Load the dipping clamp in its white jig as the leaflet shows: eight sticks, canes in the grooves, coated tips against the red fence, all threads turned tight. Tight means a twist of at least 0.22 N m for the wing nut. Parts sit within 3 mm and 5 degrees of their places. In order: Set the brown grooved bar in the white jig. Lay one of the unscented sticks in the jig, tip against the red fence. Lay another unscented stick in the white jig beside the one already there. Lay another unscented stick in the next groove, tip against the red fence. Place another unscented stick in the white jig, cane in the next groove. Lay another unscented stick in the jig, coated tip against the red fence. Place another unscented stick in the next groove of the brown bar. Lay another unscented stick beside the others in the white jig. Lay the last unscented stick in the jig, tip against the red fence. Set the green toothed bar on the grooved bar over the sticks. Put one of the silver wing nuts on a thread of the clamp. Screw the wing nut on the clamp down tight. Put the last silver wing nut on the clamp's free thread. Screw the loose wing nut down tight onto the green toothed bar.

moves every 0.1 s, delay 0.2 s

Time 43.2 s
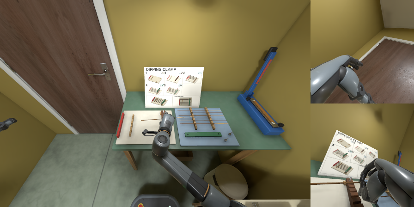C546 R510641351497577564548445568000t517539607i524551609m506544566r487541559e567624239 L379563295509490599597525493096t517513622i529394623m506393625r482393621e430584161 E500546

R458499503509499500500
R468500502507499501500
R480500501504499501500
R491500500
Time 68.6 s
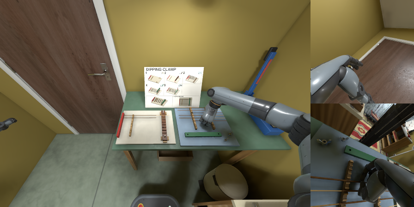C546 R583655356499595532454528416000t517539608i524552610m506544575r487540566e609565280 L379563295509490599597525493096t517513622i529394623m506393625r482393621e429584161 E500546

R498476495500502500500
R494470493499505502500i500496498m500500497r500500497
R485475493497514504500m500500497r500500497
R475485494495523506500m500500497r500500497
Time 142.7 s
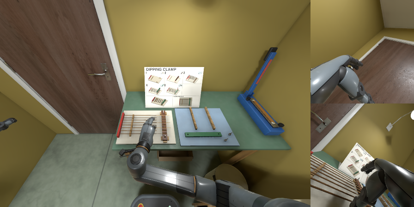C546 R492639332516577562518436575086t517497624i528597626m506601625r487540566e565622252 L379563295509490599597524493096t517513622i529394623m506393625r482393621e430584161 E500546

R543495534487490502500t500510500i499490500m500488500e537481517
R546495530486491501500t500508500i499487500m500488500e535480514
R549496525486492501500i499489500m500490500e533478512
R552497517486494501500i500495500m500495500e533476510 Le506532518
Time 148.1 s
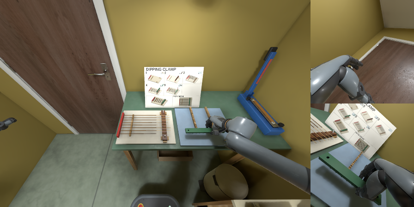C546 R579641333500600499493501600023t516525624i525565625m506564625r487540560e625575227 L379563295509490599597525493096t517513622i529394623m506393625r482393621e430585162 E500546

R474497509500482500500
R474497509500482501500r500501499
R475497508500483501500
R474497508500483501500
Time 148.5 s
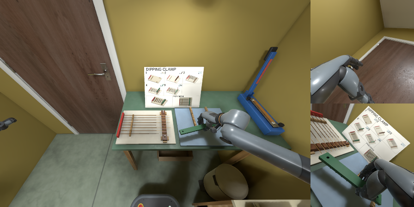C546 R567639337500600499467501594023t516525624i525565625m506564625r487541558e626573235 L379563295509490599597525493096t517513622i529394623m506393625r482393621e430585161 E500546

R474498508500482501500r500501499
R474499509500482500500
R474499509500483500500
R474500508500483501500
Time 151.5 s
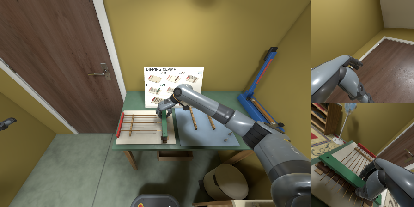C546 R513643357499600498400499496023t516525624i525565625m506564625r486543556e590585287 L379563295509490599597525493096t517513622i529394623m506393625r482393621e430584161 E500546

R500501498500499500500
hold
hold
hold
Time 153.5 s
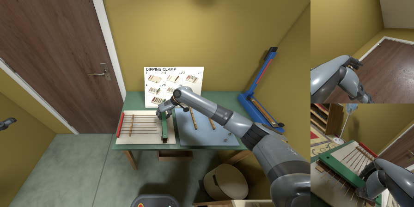C546 R513647357499600498400498495023t516525624i525564625m506564625r486543556e589586287 L379563295509490599597525493096t517513622i529394623m506393625r482393621e430584161 E500546

R500507499
R500509498
R501508498
R501506498
hold
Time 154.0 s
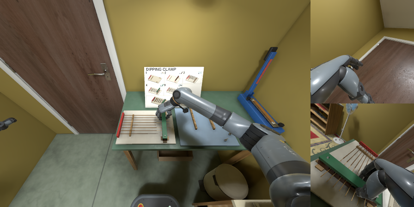C546 R513649357498600498400498495023t516525624i525564625m506564625r486543556e588587287 L379563295509490599597525493096t517513622i529394623m506393625r482393621e430584161 E500546

hold
hold
hold
hold
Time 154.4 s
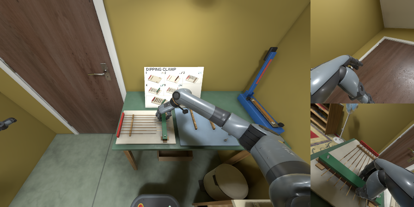C546 R513651357499600498400498495023t516525624i525564625m506564625r486543556e588588287 L379563295509490599597525493096t517513622i529394623m506393625r482393621e430585161 E500546

hold
Rt501510498i500495499m500495498
Rt501500500i500499500m500499500
Rt500499500i500501500m500501500
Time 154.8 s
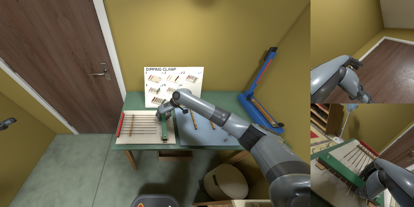C546 R513651357499600498400499495023t516525624i525564625m506564625r486543556e588588287 L379563295509490599597525493096t517513622i529394623m506393625r482393621e430584161 E500546

Rt500498500i500502500m500502500
Rt500498500i500502500m500502500
Rt500498500i500503500m500503500
Rt500492500i501508500m500509500r500499504
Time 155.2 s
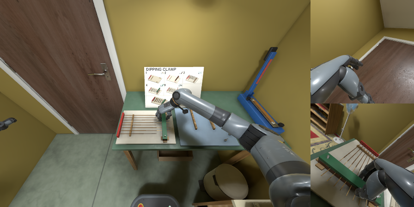C546 R513651357499600498400499495026t516523624i525566625m506565625r486543556e588588287 L379563295509490599597525493096t517513622i529394623m506393625r482393621e430585161 E500546

R500501499r500499505
Rt500493500r500499505
Rt500496500r500499505
Rt501498499r500499505
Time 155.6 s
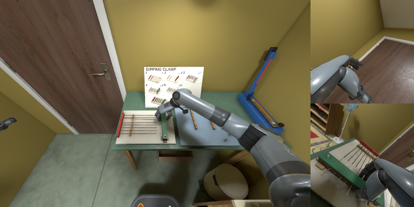C546 R513651357499600498400499495040t516517624i526573625m506573625r487542560e588588287 L379563295509490599597525493096t517513622i529394623m506393625r482393621e430584161 E500546

Rt501500499r500499504
hold
Rt500502500
R501498498t500502500
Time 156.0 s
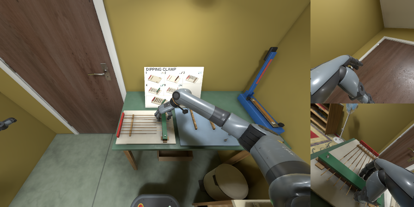C546 R513651357499600498400498495044t517514623i526575625m506575625r487540566e588588287 L379563295509490599597525493096t517513622i529394623m506393625r482393621e430584161 E500546

R501495498t500503500
R500487498e491492510
R500477498t500503501
R501473498
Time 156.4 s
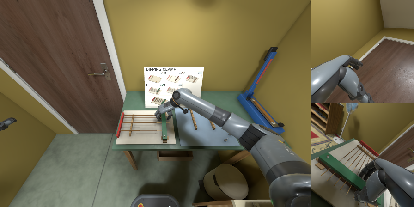C546 R513650357499600498400498495043t517516623i526575625m506575625r487540566e588588287 L379563295509490599597525493096t517513622i529394623m506393625r482393621e430584161 E500546

R500476497
R500484498
hold
hold
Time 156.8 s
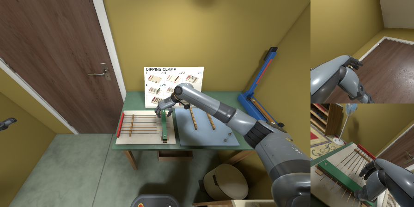C546 R513640357499600498400498495040t517519624i526575625m506575625r487540566e591584288 L379563295509490599597525493096t517513622i529394623m506393625r482393621e430584161 E500546

R501500498
hold
hold
Lt505497501i500498499m500499500
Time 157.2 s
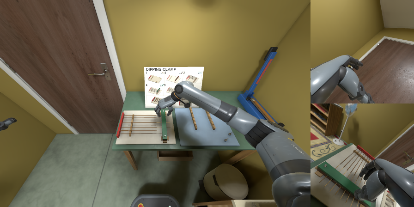C546 R513638357499600498400498495040t517519624i526575625m506575625r487540566e591583288 L379563295509490599597525493096t517513622i529394623m506393625r482393621e430584161 E500546

R500500499 Lt534477502i501491496m500492499r500497499
Lt557447490i503475486m500481496r499488495
Lt553421469i504466476m500466486r498476488
Lt516412454i503473478m500469484r497473484
Lt486434462i502486486m500480486r498477482
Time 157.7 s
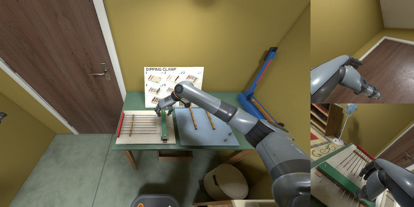C546 R513638357499600498400498495040t517519624i526575625m506575625r487540566e591583288 L379563295509490599597525493091t552491623i530384619m506384624r482389620e430584161 E500546

Lt478465480i501494493m500490491r499487488
Lt489491496i500501500m500496496
Lt496506507i497522519m500520513r501506506
Lt493520513i494555531m500568518r505546522
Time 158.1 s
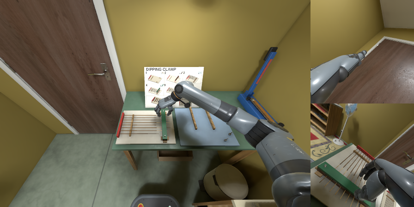C546 R513638357499600498400498495040t517519624i526575625m506575625r487540566e591583288 L379563295509490599597525493030t566402576i533358598m506352606r478359600e430584161 E500546

Lt481533512i492578524m500597486r508589504
Lt469542502i493572507m500578459r507588465
Lt469537493m500536458r504552448
Lt481521493
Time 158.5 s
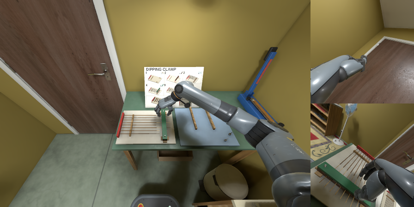C546 R513638357499600498400498495040t517519624i526575625m506575625r487540566e591583288 L379563295509490599597525493000t555418588i528409627m506420621r483407620e430584161 E500546

Lt490509494i500503499m500502493r500502487
Li500496501m500500495
Lt491505497i500495502m500500496
L497503492502500498500t491504495r500500499
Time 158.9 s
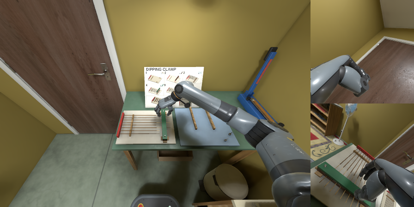C546 R513638357499600498400498495040t517519624i526575625m506575625r487540566e591583288 L379563295509490599597525493000t535452586i523460621m506456579r487460568e430584161 E500546

L497503493503501495500t492504496
L497502494505503492500t492504495i501491504
L498502495507504488500t492504496
L497502495509505484500t492504495e502534522
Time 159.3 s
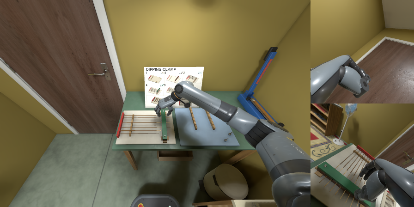C546 R513638357499600498400498495040t517519624i526575625m506575625r487540566e591583288 L379562295510487599598521493000t535453586i523464618m506456575r487460567e430585162 E500546

L497501496511506481500t493505496e498531521
L497502498512507477500t493505495e495530522
L497502501513509472500t493505496i501489505
L495502502515511470500t497501497i500495502e514557540
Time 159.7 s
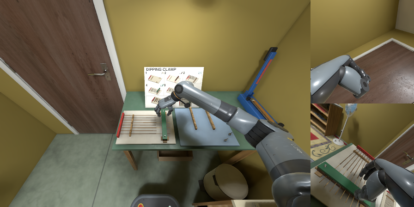C546 R513638357499600498400498495040t517519624i526575625m506575625r487540566e591583288 L380560297513472595599500486000t535455586i522466617m506456575r487460567e426586163 E500546

L497507504516513467500t498499498e502540534
L499511508516515463500t498499499i500499501e474508516
L498516512515516460500t498498499e460496509
L498519515515517457500t498499499e461500514
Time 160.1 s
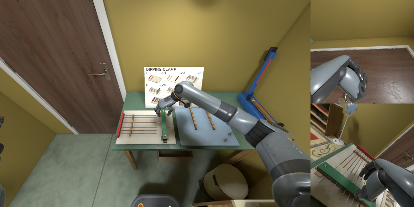C546 R513638357499600498400498495040t517519624i526575625m506575625r487540566e591583288 L379558300510447584586463466000t527459582i523454623m506456575r487460567e436605176 E500546

L501520518515517455500t498499499i500499500e465504518
L505524522513519453500t499499499e467505518
L510527525513520451500t499499499
L515530527512521449500i500501500
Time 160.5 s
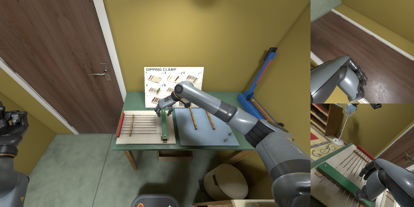C546 R513638357499600498400499495040t517519624i526575625m506575625r487540566e592583288 L378565308488428569539433437000t525457581i523453624m506456575r487460567e432608181 E500546

L520530529512521447500t499499500i500503499
L525530530510522447500i500501500
L532531533510523446500
L539530533508523446500i500501500e487514534
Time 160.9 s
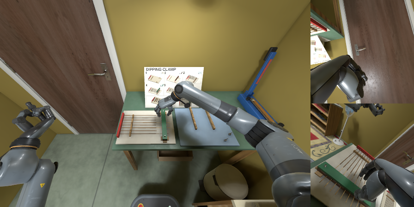C546 R513638357499600498400499495040t517519624i526575625m506575625r487540566e591583288 L382577320455437563468446423000t524456581i523453624m506456575r487460567e428611186 E500546

L545528533506524446500i500501500e487513534
L552527533504525447500e489513537
L554526534500524450500e490513541
L557525536493524455500e485511545
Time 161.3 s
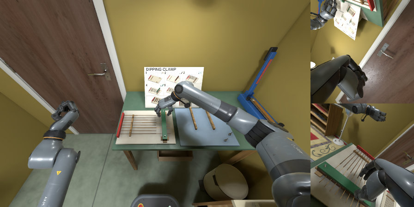C546 R513638357499600498400498495040t517519624i526575625m506575625r487540566e591583288 L398591335441472575421505439000t523456581i523453624m506456575r487460567e425615194 E500546

L561525536487525462500
L566523534482527469500
L566521529478528476500e474501559
L563518520476528482500e474496560
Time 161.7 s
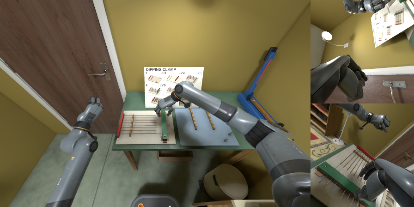C546 R513638357499600498400499495040t517519624i526575625m506575625r487540566e591583288 L424604352465513593426557465000t523456581i523453624m506456575r487460567e420618207 E500546

L559514510476528486500e475491558
L553511502476526489500e476487557
L546507495477524492500e479483554
L539504490478522494500e482481551
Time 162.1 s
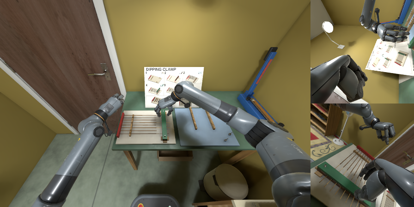C546 R513638357499600498400499495040t517519624i526575625m506575625r487540566e591583288 L453613362513548587432568472000t523456581i523453624m506456575r487460567e410617225 E500546

L531501487480520495500e485481547
L525498485481518496500e489482543
L519496485483516498500e493483539
L514495486486513499500e496484535
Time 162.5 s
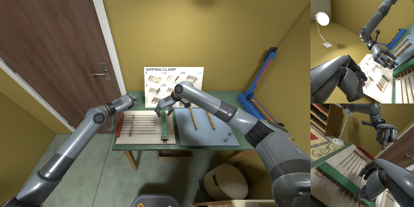C546 R513638357499600498400498495040t517519624i526575625m506575625r487540566e591583288 L472617358543569558431567473000t523456581i523453624m506456575r487460567e401610240 E500546

L510494487488511499500e498486531
L506495488490509499500e500489527
L504496490492507500500e502491523
L503497492495505500500e504494520
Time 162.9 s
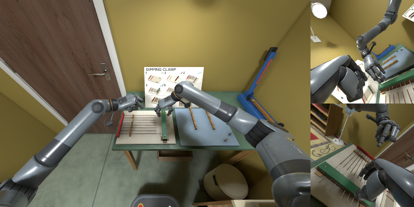C546 R513638357499600498400498495040t517519624i526575625m506575625r487540566e591583288 L480615351555578532427563473000t523456581i523453624m506456575r487460567e395603249 E500546

L502497495497503500500
L500499497
hold
hold
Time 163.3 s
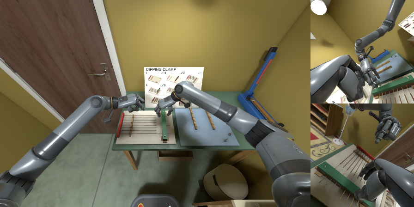C546 R513638357499600498400498495040t517519624i526575625m506575625r487540566e591583288 L482614348557580520425560474000t523456581i523453624m506456575r487460567e394599252 E500546

hold
hold
L499501497
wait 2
R503500497502503501500t499502500i500498500m500498500 L509506500
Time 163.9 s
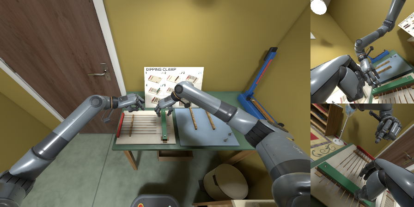C546 R513638357499600498400498495040t517519624i526575625m506575625r487540566e591583288 L482614347557580520425560474000t523456581i523453624m506456575r487460567e394599252 E500546

R507500496503507502500t499506500i499494500m500494500 L519513503
R511501495503512503500 L529519506
R513500494504515505500t500502499i500498499m500499499 L535524507
R514500492505516505500t501508498i500496499m500496499r500500499 L535527508
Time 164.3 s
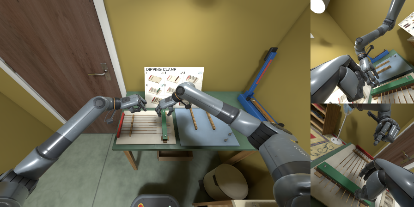C546 R514638356497600500400497499035t517521624i526573625m506573625r487540566e594584285 L486617348557580520425560474000t523456581i523453624m506456575r487460567e396601254 E500546

R514500492505516505500t500501500i500499500m500499500r500500501 L533528509
R513499492505517505500t501505499i500497500m500497499r500500499 L531528510
R513500492505517505500t501510498i500494499m500495498r500500497 L529528510
R514500492505517505500t500498500i500501500m500500501r500500501 L524524508
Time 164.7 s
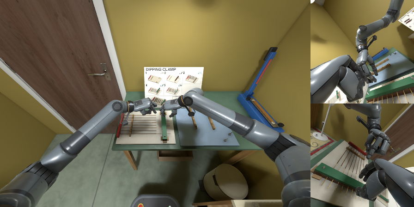C546 R519638355491599508403489522024t517528623i525568624m506568624r487540566e604586275 L500628353557580520425560474000t523456581i523453624m506456575r487460567e406606261 E500546

R514501492505516505500m500502501r500500502 L517518506
R513501492505516504500i500503501r500500502 L509510503
R512500492505516504500m500501500 L503503500
R511500492506517505500
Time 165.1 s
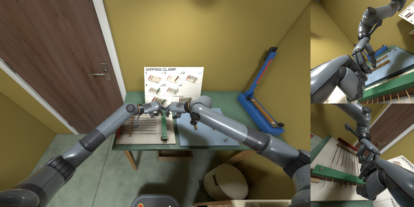C546 R525638352486598517413480544022t517528623i525567624m506567624r487540566e611588262 L510638357557580520425560474000t523456581i523453624m506456575r487460567e415609266 E500546

R512501492506517505500
R513502491505517505500
R512501492505516505500
R512501492505516504500
